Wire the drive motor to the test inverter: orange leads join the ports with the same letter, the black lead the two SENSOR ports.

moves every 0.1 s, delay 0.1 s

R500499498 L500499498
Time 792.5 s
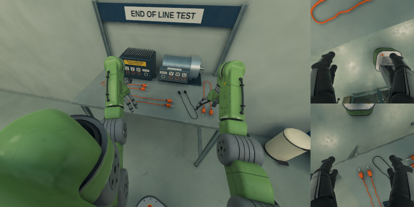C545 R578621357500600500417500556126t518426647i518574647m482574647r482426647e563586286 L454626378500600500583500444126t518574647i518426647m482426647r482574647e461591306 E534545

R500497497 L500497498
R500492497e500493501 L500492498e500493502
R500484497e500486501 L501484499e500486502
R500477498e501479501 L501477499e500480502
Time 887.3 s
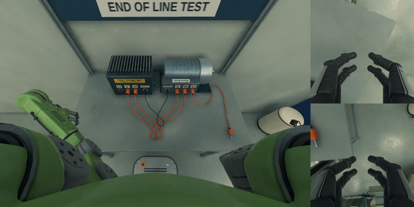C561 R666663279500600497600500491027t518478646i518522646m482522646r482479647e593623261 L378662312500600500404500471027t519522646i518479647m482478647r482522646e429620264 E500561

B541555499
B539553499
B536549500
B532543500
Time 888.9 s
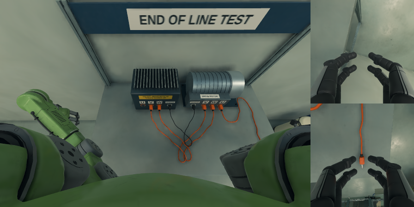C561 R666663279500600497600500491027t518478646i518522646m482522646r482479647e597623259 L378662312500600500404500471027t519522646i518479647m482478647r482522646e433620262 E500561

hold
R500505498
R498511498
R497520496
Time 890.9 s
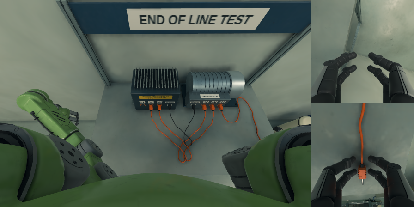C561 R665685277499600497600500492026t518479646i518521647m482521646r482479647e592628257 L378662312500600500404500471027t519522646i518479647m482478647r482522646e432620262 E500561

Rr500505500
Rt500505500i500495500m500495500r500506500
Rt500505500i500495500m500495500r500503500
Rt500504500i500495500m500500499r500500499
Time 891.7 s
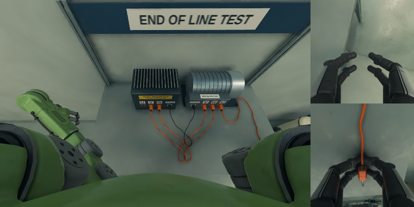C561 R665686277500600497600500492003t518490645i518510645m482516646r482484646e592628257 L378662312500600500404500471027t519522646i518479647m482478647r482522646e432620262 E500561

R499491499t500528481i500460470m500454469r500546468
R499482499t500528481i500460470m500454468r500546468
R499476499
R500472499
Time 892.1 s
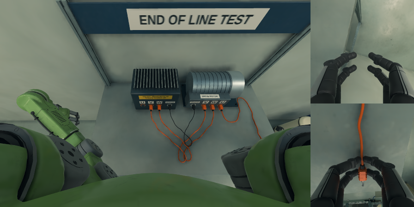C561 R665680277500600497600500492002t518491645i518509645m482515646r482485646e592628257 L378662312500600500404500471027t519522646i518479647m482478647r482522646e432620262 E500561

R500473499
R500479499
R500487499
R500494499
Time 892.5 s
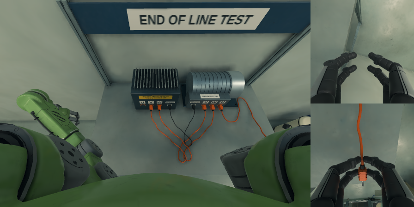C561 R665671277500600497600500492002t518491645i518509645m482515646r482485646e594626258 L378662312500600500404500471027t519522646i518479647m482478647r482522646e432620262 E500561

hold
R499499499
hold
R498498500
R494497502499497500500
R487494505499493500500
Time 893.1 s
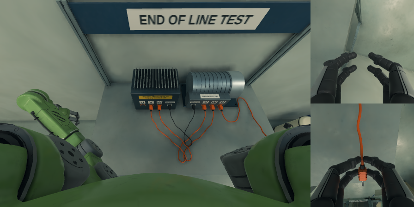C561 R665671278500600497600500492002t518491645i518509645m482515646r482485646e594626258 L378662312500600500404500471027t519522646i518479647m482478647r482522646e432620262 E500561

R475489511500487500500
R464484517500481500500
R455484522500476500500
R450487525500474500500
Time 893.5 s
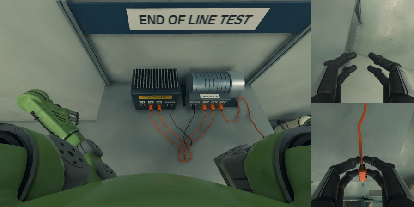C561 R654666283501600496599499513002t518491645i518509645m482515646r482485646e584629259 L378662312500600500404500471027t519522646i518479647m482478647r482522646e432620262 E500561

R447492525500472501500
R447496525500472501500
R447499525500472501500
R448500526500472501500
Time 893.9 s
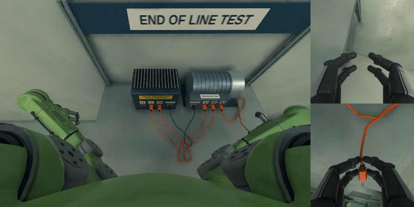C561 R633663294503600497587499550001t518491645i518509645m482515646r482485646e569629258 L378662312500600500404500471027t519522646i518479647m482478647r482522646e433620262 E500561

R448501526500471501500
R448501526500471501500
R447500525500471501500
R447500524500472501500
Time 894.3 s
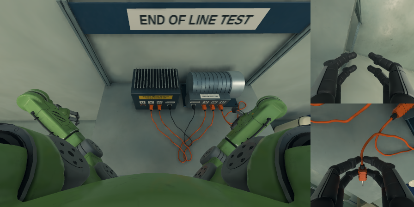C561 R612663305504600498560499580001t518491645i518509645m482515646r482485646e559629255 L378662312500600500404500471027t519522646i518479647m482478647r482522646e433620262 E500561

R447500524500472501500
R446500523500471501500
R446500521500471501500
R445500519500471501500
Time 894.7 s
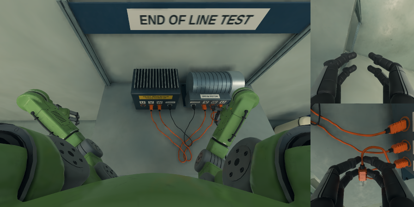C561 R593663314505600499528500596001t518491645i518509644m482515646r482485646e554629253 L378662312500600500404500471027t519522646i518479647m482478647r482522646e433620262 E500561

R444500516500471501500
R443500512500471501500t500528482
R443500507500472502500
R442500503501472502500
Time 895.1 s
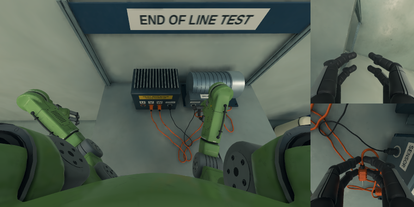C561 R567663321505600500482501598001t518491645i518509644m482515646r482485646e551629251 L378662312500600500404500471027t519522646i518479647m482478647r482522646e433620262 E500561

R443499500501472501500
R442500497500472501500
R443500496500473501500
R443499495500473501500
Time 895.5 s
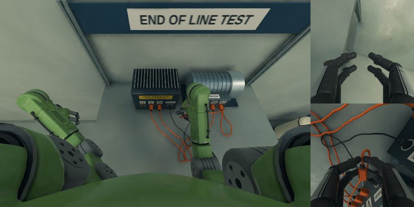C561 R543663322505600502446501584001t518491645i518509644m482515646r482485646e549629249 L378662312500600500404500471027t519522646i518479647m482478647r482522646e433620262 E500561

R443499495500473501500
R442499496500473501500
R443500497500474502500
R444500497500474502500
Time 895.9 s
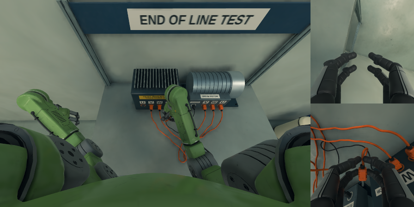C561 R519663320504600504418501557001t518491645i518508644m482515646r482486646e546629254 L378662312500600500404500471027t519522646i518479647m482478647r482522646e433620262 E500561

R448503499500475501500
R452506501500477501500
R458509503500481501500
R463510504500483502500
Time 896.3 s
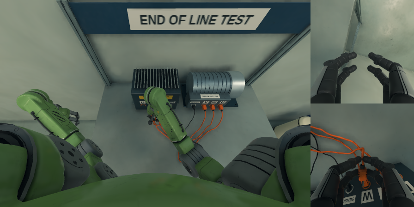C561 R498666320503600504403501526001t518491645i518508644m482515646r482486646e538630260 L378662312500600500404500471027t519522646i518479647m482478647r482522646e433620262 E500561

R467511505500484502500
R470512505501485501500
R477509504501489501500
R485505502501493501500
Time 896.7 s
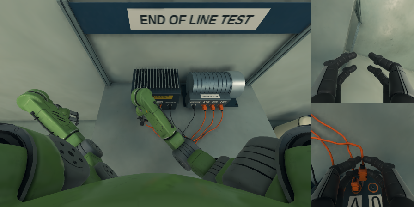C561 R484671322501600504400501504001t518491645i518508644m482515646r482486646e532630265 L378662312500600500404500471027t519522646i518479647m482478647r482522646e433620262 E500561

R493502501 L501499499
R498500500500499501500
R501499500e504481496
Re505482496
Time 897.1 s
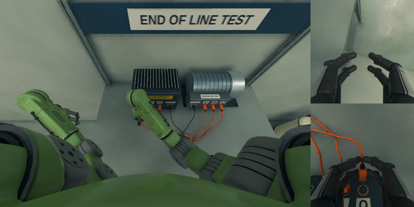C561 R481672323501600504400501500001t518491645i518508644m482515646r482486646e531630265 L378662312501600500404501471027t519522646i518479647m482478647r482522646e433620262 E500561

Re505481495
Re505481495
R502500499
R503500499
R503500499
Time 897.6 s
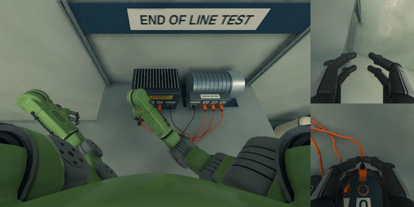C561 R481672323500600504400500500001t518491645i518508645m482515646r482486646e531630265 L378662312501600500404501471027t519522646i518479647m482478647r482522646e433620262 E500561

hold
hold
R501499503
R500499507501500501500
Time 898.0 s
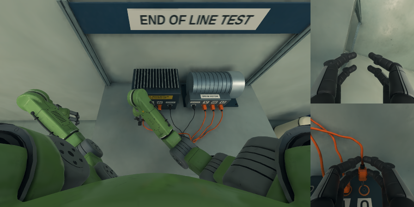C561 R481672323500600504400500500001t518491645i518508644m482515646r482486646e531630266 L378662312501600500404501471027t519522646i518479647m482478647r482522646e433620262 E500561

R500499510
R501499509
R501499510
R501499510
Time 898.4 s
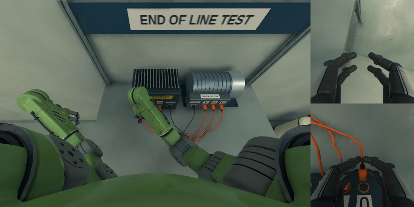C561 R481672327500600505400500500001t518491645i518508644m482516646r482486646e530630268 L378662312501600500404501471027t519522646i518479647m482478647r482522646e433620262 E500561

R501499511
R501499512
R502499514
R502499514
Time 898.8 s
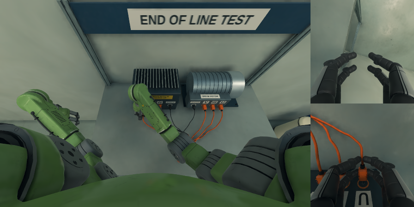C561 R481672332500600505400500499001t518491645i518508645m482516646r482486646e529628272 L378662312501600500404501471027t519522646i518479647m482478647r482522646e433621262 E500561

R502499515
R502499515
hold
hold
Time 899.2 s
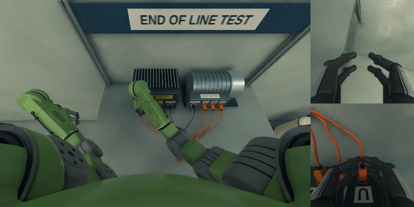C561 R481672336499600504400499499001t518491645i518508645m482516646r482486646e528628275 L378662312501600500404501471027t519522646i518479647m482478647r482522646e433621263 E500561

R502499504
R502499501
R502500499
R502500497
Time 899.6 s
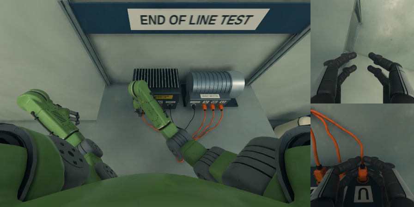C561 R481672335499600505400499499001t518491645i518508645m482516646r482486646e528628273 L378662312501600500404501471027t519522646i518479647m482478647r482522646e433620262 E500561

hold
hold
hold
R502500499t500525485i500464475m500457473r500541473
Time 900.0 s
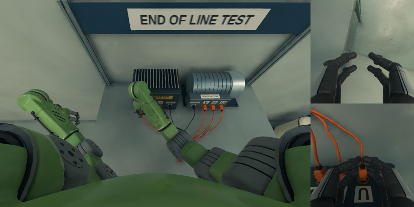C561 R481671334499600505400499499001t518491645i518508645m482516646r482486646e528628272 L378662312501600500404501471027t519522646i518479647m482478647r482522646e433620262 E500561

R502500500t500511493i500481489m500474487r500525487
Rt500494500i500504500m500497498r500502498
Rt500488502i500513502m500505500r500493501
Rt500487503i500515502m500505500r500492501
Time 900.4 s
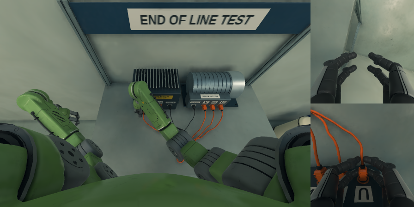C561 R481672334499600505400499500010t518486645i518512645m482518646r482484646e528628273 L378662312501600500404501471027t519522646i518479647m482478647r482522646e433620262 E500561

R502499499t500491502i500512502m500505500r500492501
R501494499t500498500i500504500m500502500r500496500
R503488498r500496500
R511480495i500499500m500499500
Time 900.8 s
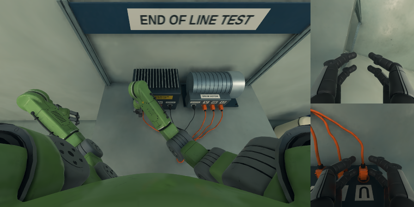C561 R481670334500600505400500500029t518478647i518523646m482522646r482478646e528628272 L378662312501600500404501471027t519522646i518479647m482478647r482522646e433620262 E500561

R523477492500501500500r500500501
R538484488499502499500r500501500
R550493486499503499500
R557499488499504500500
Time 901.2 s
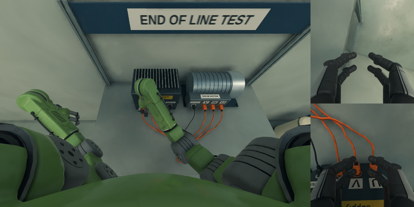C561 R492663331500600505400500501028t518478646i518522646m482522646r482478647e533627269 L378662311501600500404501471027t519522646i518479647m482478647r482522646e433620262 E500561

R558500492499504500500
R558500496499504499500
R558500499499503499500
R559499500499503499500
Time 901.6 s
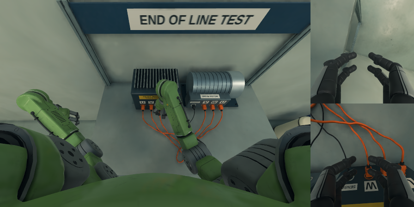C561 R515663328499600505400499507028t518478646i518522646m482522646r482478646e543628260 L378662312501600500404501471027t519522646i518479647m482478647r482522646e433620262 E500561

R559500501499504499500
R559500501499504499500
R559500501499503499500
R559499500500503499500
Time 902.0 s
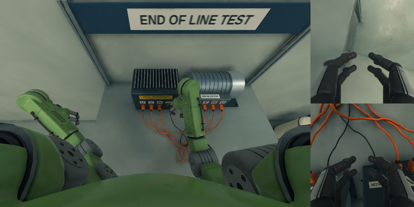C561 R542663329499600503401499512028t518478646i518522646m482522646r482478646e549627255 L378662312501600500404501471027t519522646i518479647m482478647r482522646e433620262 E500561

R559500499500504499500
R559499497499504499500
R559500494499504499500
R558500491499504499500
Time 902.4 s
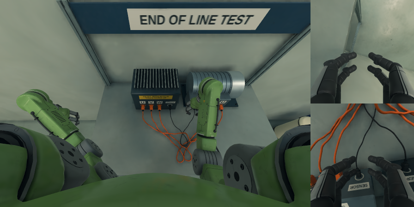C561 R565662328499600502401499517028t518478646i518522646m482522646r482478646e552626255 L378662312501600500404501471027t519522646i518479647m482478647r482522646e433620262 E500561

R557500487499504498500
R557499484500503498500
R556499482500503499500
R555500480499504500500
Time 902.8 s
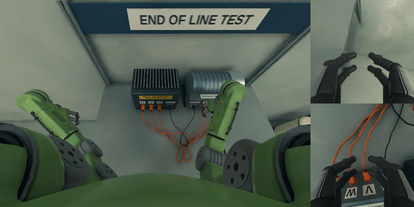C561 R588662322499600502402499522028t518478646i518522646m482522646r482478646e556625256 L378662312501600500404501471027t519522646i518479647m482478647r482522646e433620262 E500561

R555500479499504499500
R554499479499503499500
R552499480499503499500
R547499481499503499500
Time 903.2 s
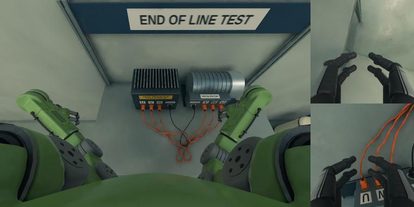C561 R610662314499600501404499527028t518478646i518522646m482522646r482478646e562623259 L378662312501600500404501471027t519522646i518479647m482478647r482522646e433620262 E500561

R540500483500503499500
R529500487500502499500
R519499492
R509498496
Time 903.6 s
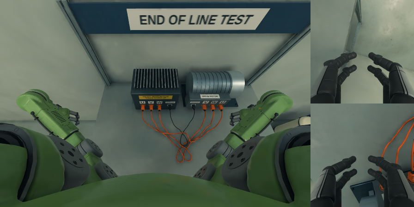C561 R622662309499600501404499529028t518478646i518522646m482522646r482478646e567622260 L378662312500600500404500471027t519522646i518479647m482478647r482522646e432620262 E500561

hold
R500500499
hold
hold
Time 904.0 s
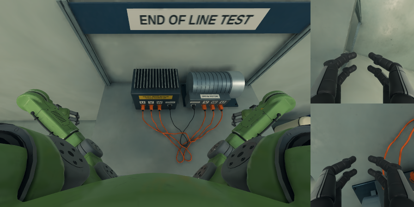C561 R623662309500600500404500529028t518478646i518522646m482522646r482478646e568622260 L378662312500600500404500471027t519522646i518479647m482478647r482522646e433620262 E500561

hold
hold
hold
hold
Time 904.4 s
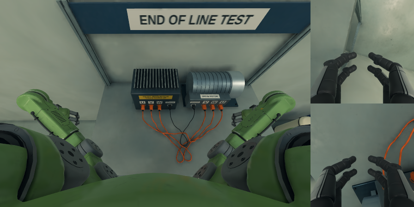C561 R623662309500600500404500529028t518478646i518522646m482522646r482478646e567622260 L378662312500600500404500471027t519522646i518479647m482478647r482522646e433620262 E500561

hold
hold
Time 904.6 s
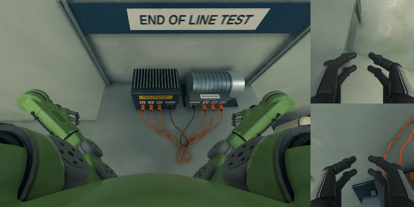C561 R623662309500600500404500529028t518478646i518522646m482522646r482478646e568622260 L378662312500600500404500471027t519522646i518479647m482478647r482522646e433620262 E500561

hold
hold
R500499499
done
